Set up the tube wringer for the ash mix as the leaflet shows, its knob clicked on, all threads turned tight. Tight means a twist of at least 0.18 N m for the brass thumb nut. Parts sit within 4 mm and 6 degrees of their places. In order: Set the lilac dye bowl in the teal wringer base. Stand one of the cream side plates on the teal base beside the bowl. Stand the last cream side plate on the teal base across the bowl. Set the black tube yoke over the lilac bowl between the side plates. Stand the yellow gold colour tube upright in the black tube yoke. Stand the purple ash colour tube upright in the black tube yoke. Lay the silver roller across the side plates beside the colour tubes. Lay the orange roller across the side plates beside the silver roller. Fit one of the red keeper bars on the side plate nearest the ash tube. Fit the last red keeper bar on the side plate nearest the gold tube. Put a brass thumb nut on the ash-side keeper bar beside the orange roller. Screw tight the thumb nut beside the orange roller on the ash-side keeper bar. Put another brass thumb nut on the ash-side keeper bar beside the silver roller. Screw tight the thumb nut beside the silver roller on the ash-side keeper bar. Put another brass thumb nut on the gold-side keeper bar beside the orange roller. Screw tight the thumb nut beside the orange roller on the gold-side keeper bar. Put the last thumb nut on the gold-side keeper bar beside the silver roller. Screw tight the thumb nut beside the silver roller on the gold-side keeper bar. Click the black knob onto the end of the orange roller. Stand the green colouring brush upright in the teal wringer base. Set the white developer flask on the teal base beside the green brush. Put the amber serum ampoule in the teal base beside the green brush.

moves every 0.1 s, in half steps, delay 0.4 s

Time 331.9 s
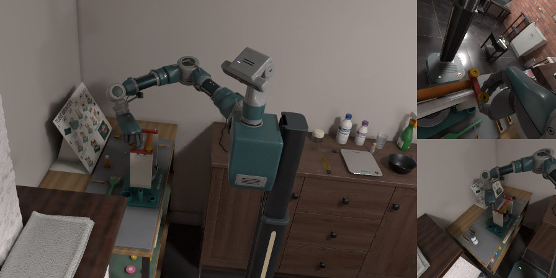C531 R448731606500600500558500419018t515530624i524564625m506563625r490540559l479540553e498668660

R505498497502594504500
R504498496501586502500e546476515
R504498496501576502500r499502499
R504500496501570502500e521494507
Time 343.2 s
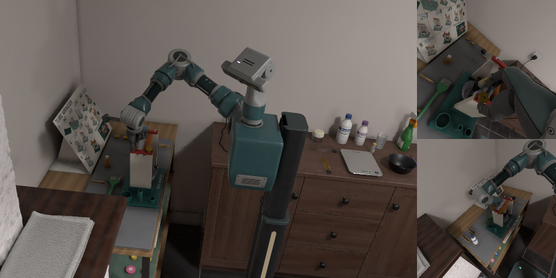C531 R448731605500600500497500600023t516528624i524566625m506565625r490543556l478542551e488655644

R503500496499390498500e586544591
R504500498499392498500m500501500r500499501l500499501
R503500501499394498500
R502498499498402501500
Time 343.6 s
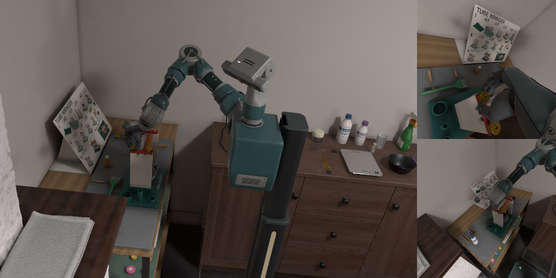C531 R449731605500600501427500569027t515526624i524568625m506568625r490543556l478542551e498654656

R500498500497412499500e564522537
R500498500499418498500t500499500i500501500r500499504l501500502
R500498500499422498500
R500500500497424499500l501499505e512526510
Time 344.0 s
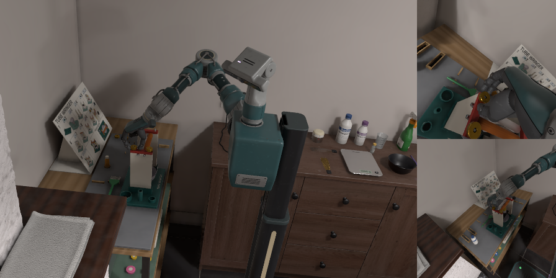C531 R449731605501600501400501498027t515526624i524568625m506569626r490542557l478541552e516662672

R500500500497424499500r500500502e499540507
R499500498498422501500r500500502l500499504e486552503
R499498498500418500500t500499501r500500502e470552495
R501500497499410498500r500500502
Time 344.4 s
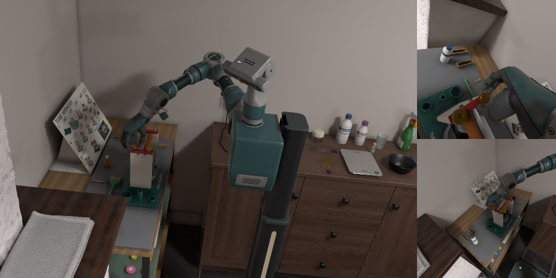C531 R449731605500600501418501443028t515525624i524569625m506569625r490541561l478541554e524666677

R501500497499398498500t500499500r500500502l501500501
R500498496499390498500r500500502
R500498496500388500500e418504449
R503500496500388500500r500499501
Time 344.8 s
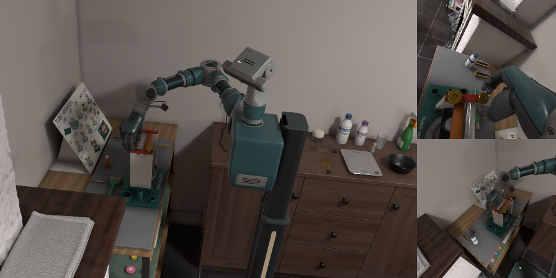C531 R448731606500600501461501408029t515525624i524569625m506569625r490541563l478539559e521675677

R503498496499388498500e420496435
R503500496499388498500e425488431
R501500497502388499500
R501500497503388501500e444480434
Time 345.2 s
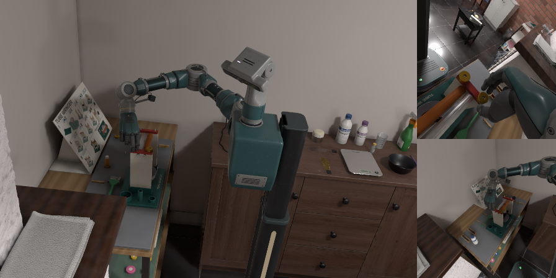C531 R448731606499600501537501407030t515524624i524569625m506569625r490541565l479539559e506678669

R501498497502388499500e453456434
R501496497502388499500e464440438
R504498498503388501500e477446451
R504500498503412501500
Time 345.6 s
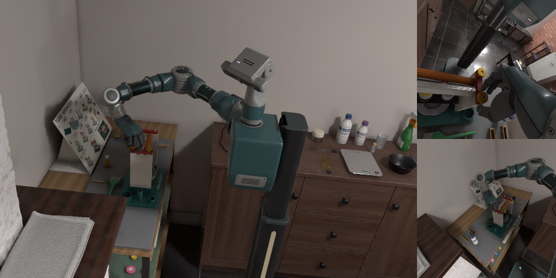C531 R448731605500600499593500463030t515524624i524569625m506569625r490540566l479539559e492677656

R502498499502454499500
hold
hold
hold
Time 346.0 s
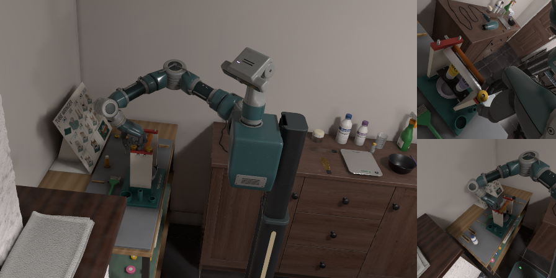C531 R448731605499600500592500540030t515524624i524569625m506569625r490540566l479539559e484667644

R504500500500502500500t500504500i500496500m500495500
R504500503
R504500503500504500500t500504500i500496500m500494500
R502498499501508502500t500504500i500496500m500499499
R501498497501514502500t500504500i500496500e500498500
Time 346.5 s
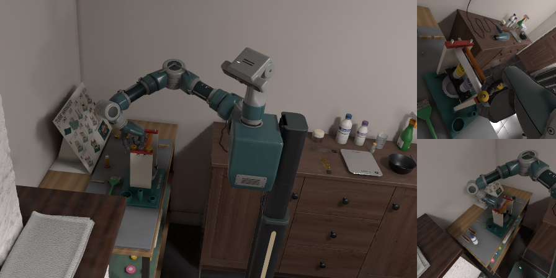C531 R448731605500600500586500550030t515524624i524569625m506569625r490540566l479539559e484666643

R501500497500520500500t500501500i499500500m500497499
R501500497500532500500t501505499i499498499m500494499r500500499l500500499
R502500499501548502500t501508498i499496499m500493499r500500497l500500497e505506511
R502500499501572502500m500494498
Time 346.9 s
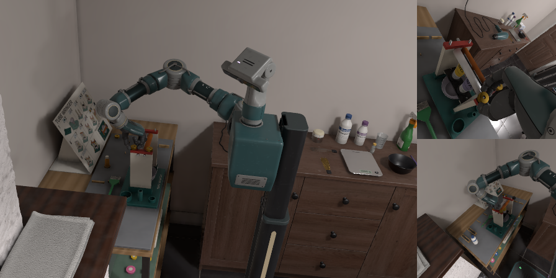C531 R448731606500600501588500548022t515528624i524565625m506564626r490540566l479539559e484666643

R500498500499594503500t501509498i500496499m500493498r500500497l501500497e522508534
R501500502499606503500r500500497
R503498501501608502500t502510497i499495498l501501498e544506556
R504498500500608500500t502512497i499495499m499493497r500500497l500501498
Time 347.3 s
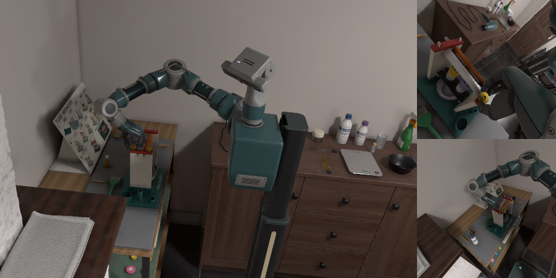C531 R448731606500600501597500526019t515529624i524564625m506564626r490540564l479539558e485666645

R504498498501606502500m499492497l500500498e561502563
R504500498499606503500r500501497l500500498
R504498498500608504500l500501498e579496563
R504498500502608504500
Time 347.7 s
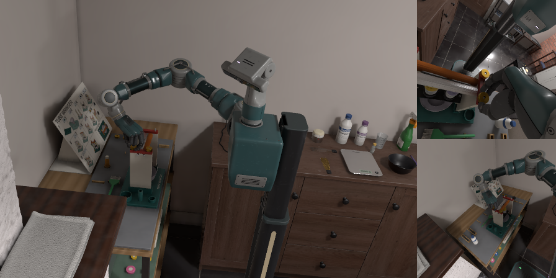C531 R448731606500600501590501456019t515529624i524563625m507563626r490540561l479540555e491668654

R504500498501606502500e581490549
R505500497499600503500t502513496m500493497r500501499l500501499
R505498497502594504500
R504498496502584504500e549478518
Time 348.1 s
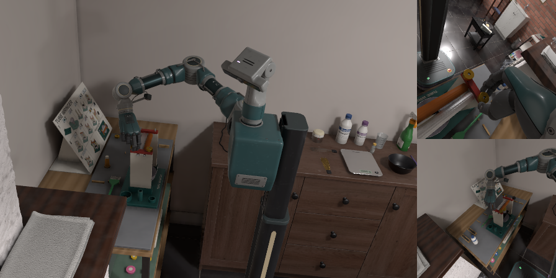C531 R448731606500600501533501406018t515530624i524563625m506563626r490541558l479540552e505668667

R504500496501574502500r500502499
R504500496501568502500e524488508
R506500495503568501500e513512509
R506500495503570501500e505528509
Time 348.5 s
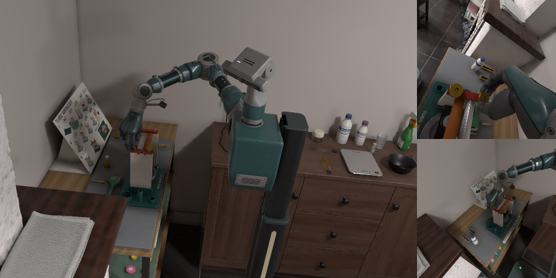C531 R448731607501600501462501408018t515530624i524563625m506563625r490541557l478542551e520666675

R504500496501572502500e496530506
R504500496502578504500e479534497
R504500496504588503500e458528488
R502500495503598501500
